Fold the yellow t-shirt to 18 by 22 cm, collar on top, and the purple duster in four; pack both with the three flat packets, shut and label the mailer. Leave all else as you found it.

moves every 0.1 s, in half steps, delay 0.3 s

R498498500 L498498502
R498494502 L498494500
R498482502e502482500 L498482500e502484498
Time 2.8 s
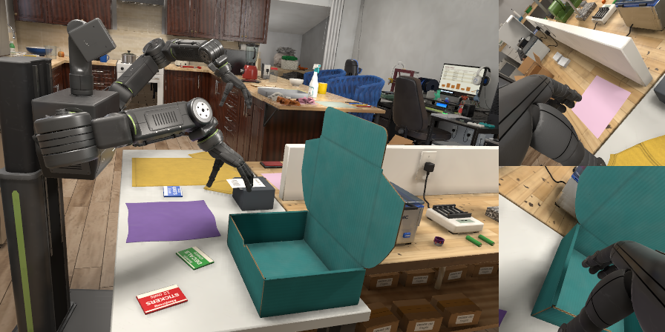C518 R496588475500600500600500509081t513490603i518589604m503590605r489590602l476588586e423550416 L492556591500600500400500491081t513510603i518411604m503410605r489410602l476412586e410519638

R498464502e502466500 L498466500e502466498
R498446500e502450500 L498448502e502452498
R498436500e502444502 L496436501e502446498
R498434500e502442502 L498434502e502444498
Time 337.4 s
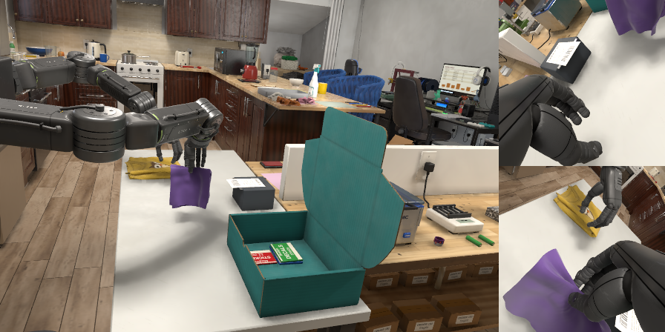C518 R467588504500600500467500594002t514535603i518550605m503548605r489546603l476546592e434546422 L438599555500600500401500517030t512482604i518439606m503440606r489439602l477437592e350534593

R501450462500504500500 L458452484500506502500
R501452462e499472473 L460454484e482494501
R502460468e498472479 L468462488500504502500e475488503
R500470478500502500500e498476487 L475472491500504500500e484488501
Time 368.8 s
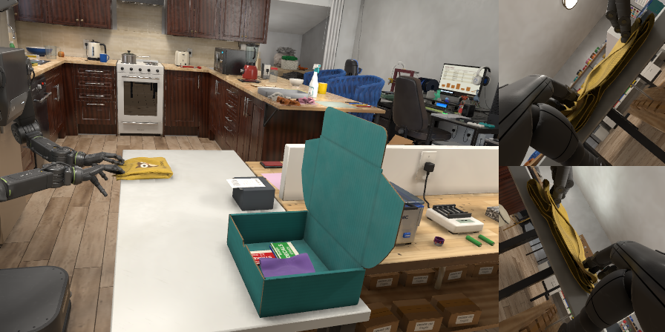C518 R387634571573564523537435567081t512491604i518588605m504589605r489589602l476587586e324606475 L375635607573564523433574505081t513510603i518412604m503411605r490411602l476413586e268613645

Ri500499501
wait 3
Ri500499501
hold
Ri500498501
hold
hold
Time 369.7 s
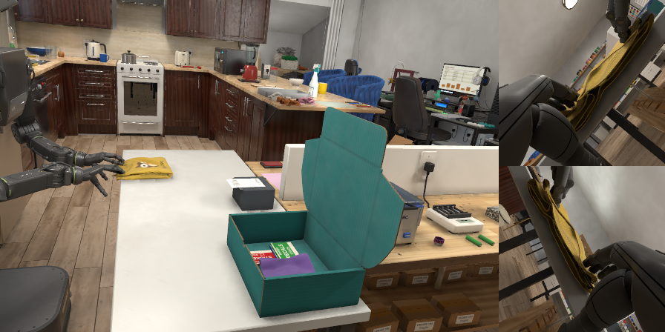C518 R387634571573564523537435567081t512491604i518589604m504589605r489589602l476587586e324606475 L375635607573564523433574505081t513510603i518412604m503411605r490411602l476413586e268613645

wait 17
Ri501500500
Ri501500500
Ri501500500
Ri499500500
hold
hold
R500494500 L498492500
R500484500r500498500l500499501 L498484500t500498500i500502500m500502500r500502500l500501501
R500474500t500506502i500497501m500498500r500494500l500496502 L500474500t500495501i500503501r500506500l500504502
R500466500t500502501i501498501r500498500l500499501 L502466500t500499500m500503500r500502500l500501501
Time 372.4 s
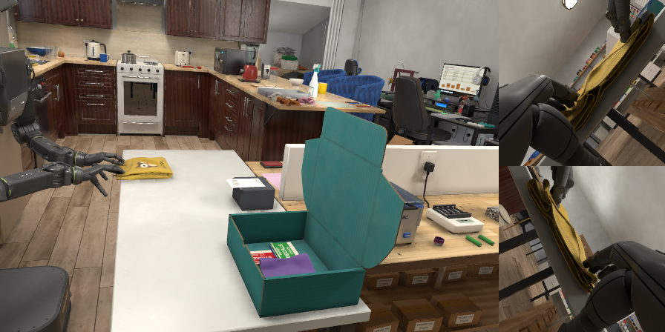C518 R387634571573565523537435567081t512491604i517588604m504589605r489589602l476587586e324606475 L375635607573564523433574505081t513510603i518412605m503411605r490411602l476413586e268613645

R504464503t500505501i500497501r500496500l500497502 L504464501t500499501r500501500l500501501
R509468506t500501500i500498500m500498500r501500500l500501500 L510466502t500497500m500503500r500502500l500499500
R517476509t500503501i500499500m500499500r500497500l500498501 L515476505t500495501i500499499m500501500r500505500l501504502
R522486512t500508502i500498501m500498500 L521484506t500489502i500502501m500502501
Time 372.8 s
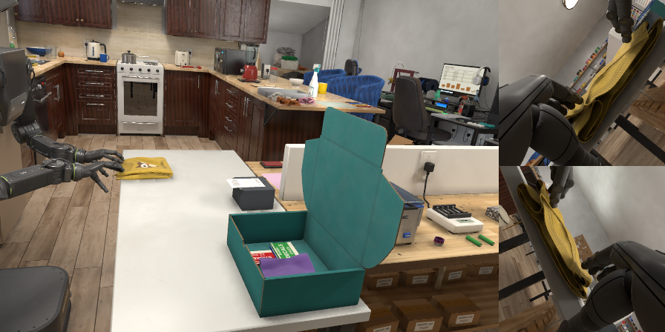C518 R387630571573565522537435567081t512494604i518586605m504587605r489585602l476585588e325606474 L375631607573565523433574505080t513507604i518415606m503414605r490414602l476415587e268613645

R524498515t500501500i500500499m500496500 L521498506t500497500i500502499m500505500r500503500
R522508514t500501499m500495500r500497500l500498501 L520508504t500497499i500504499r500504500l500503502
R514518511i500499499m500495500 L514516503t500500499i500501499m500504500
R507522507t500501499i500497500m500495500r500496500l500497501 L510520500t500497500i500504500m500505500r500505500l500504502
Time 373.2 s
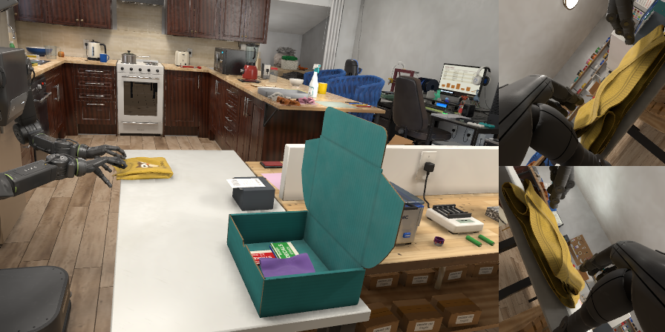C518 R390626573573565523537435567072t512499606i517582606m504585605r489582602l476582589e328605475 L378628608573565523433574505071t513500605i517417606m503416605r490419602l477418589e270613646

R501522506t500503500i500496500 L504520499i500501500m500501500r500503500
R499520504t500504500i500498500m500499500r500496500l500497501e499506508 L502518498t500492501i500505501m500502500r500504500l500502501
R499514504t500512501i500494501m500497500r500496500l500497501e501502506 L502512500t500499500i500501500m500502500r500502500
Rt500503500i500497500m499495500r500496500l500497501e503502505 L502506500t500498500i500504500m500505500r500504500l500504501
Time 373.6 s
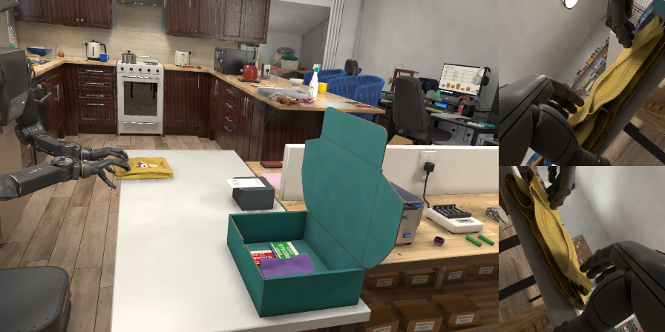C518 R393629574573564523537435567068t513499605i517580606m504579605r489579602l477579590e329607477 L380630608573564523433574505064t513498605i517421605m503422605r490423602l477422591e272614645

R497502504t500502500i500497500 L500500500t500499499m500505500
R495498503t500500499m500495500r500496500l500497501 L498498498i500504500m500505500r500505500l500504500
R495494503i501497500m500496500 L496496497t500497500i500504500m500505500
R493494503t500503500i501496500m500495500r500495500l500495500 L494494497t500496500i500504500m500505500r500504500l500504500
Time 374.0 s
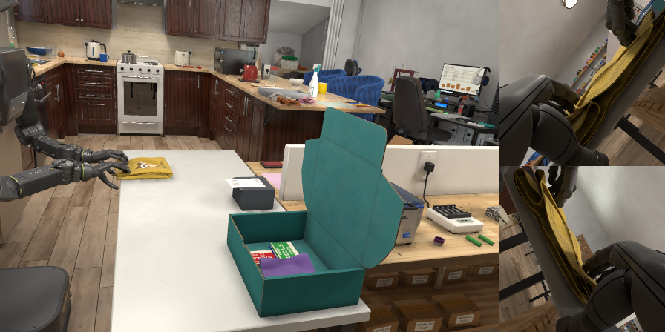C518 R393632575573564523537435567057t513506605i517576606m503575605r489574602l476576591e329608479 L381632608573564523433574505058t513495605i517424606m503425605r490427602l477426592e272614644

Rt500504500m500496500r500497500 L494494497t500495500i500504500m500505500
R494496501t500505500i500496500m500495500r500496500l500496500 L494494497i500504500m500505500r500504500l500504500e503498507
R494494501i500496500r500497500 Lt500496500i500504500m500504500
R493494503t500504500i500496500m500495500r500495500l500496500 L496494497t500496500i500504500m500505500r500504500l500504500
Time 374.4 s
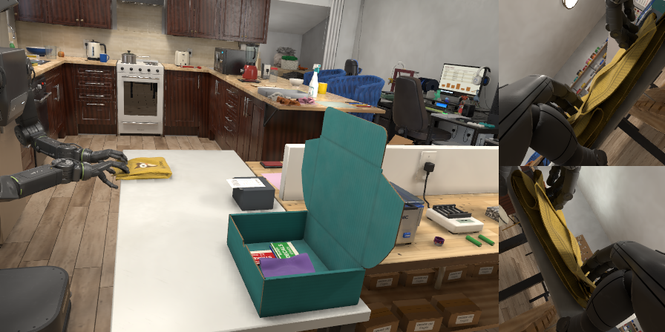C518 R392631576573564523537435567051t513508605i518573606m503570605r489569602l477570592e329608479 L381632608573564523433574505048t513490605i517428605m503431605r490432602l477431592e272614644

R493494503t500504500i500496500r500497500 L494494497t500496500i500505500
R493494503t500504500i500496500m500495500r500496500l500496500 L494494497t500496500i500505500m500505500r500504500l500504500
R493494503t500504500i500496500r500497500 L494496497t500496500i500505500
R493494503t500504500i500495500m500495500r500495500l500496500 L494496497t500496500i500505500m500505500r500504500l500503500
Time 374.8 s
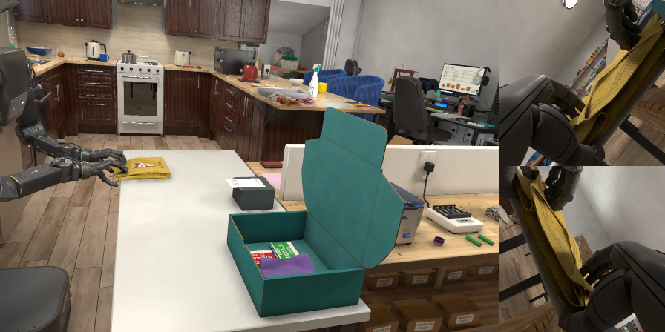C518 R392630576573565523537435567043t513512605i517570606m503566606r489565602l477567592e329608479 L380631607573564523433574505040t513486605i517431605m503435606r490435602l477434592e273614645

R494494501t500504500i500495500 L494494497i500506500
R494494501t500504500i500494500m500495500r500495500l501495500 Lt500496500i500506500m500505500r500504500l500504500
R494494501t500504500i500494500r500497500 L494494497i500506500
R493494503t500504500i500494500m500495500r500496500l500495500 Lt500494499i500504499m500503499r500505500l500506500
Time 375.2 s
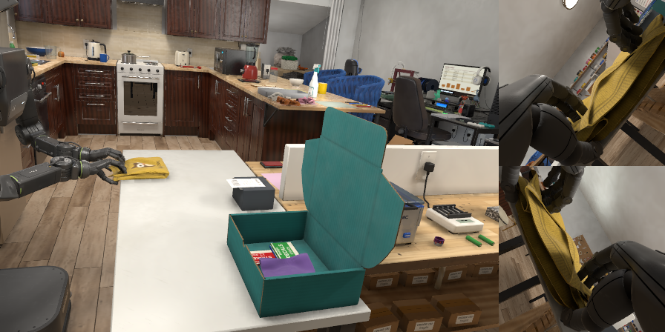C518 R391630576573565523537435567033t513518605i517564606m503561606r490560602l476562592e328608479 L380630607573564523433574505030t513481605i517437606m503440606r490440602l477438592e272614645

Rt500504500i500494500l500497500 L494494497t501485496i500509498m500505498r500506500l500505500
R495496503t500506499i500495499m500497499r500495500l500495500 Lt502478492i500513496m500508497l500505500
R496496501t501514496i500491498m500495498r500495500l500495500 L496496499
Rt502521492i500487496m500493497r500495500l500495500 Lt501487495r500502500l500502500
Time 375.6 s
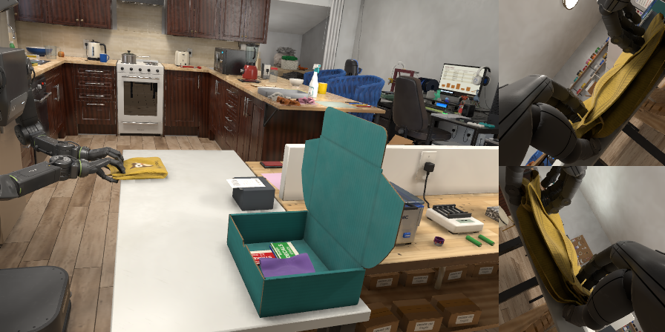C518 R390629577573565523537435567024t513521605i517559606m503557606r490556602l477558592e328608479 L379630606573565523433574505022t513477604i517442605m503443605r490444602l477443592e272614645

Rt502517494i500489497m500494498 Li500510498m500505499r500502500l500502500
Rt501510497i500492498m500496499r500498500
Rt500505499i500494499m500497500l500499500 Lt501492497r500503500l500502500
Rt500502500i500495499r500498500l500498500 Lt500495499i500507498l500502500
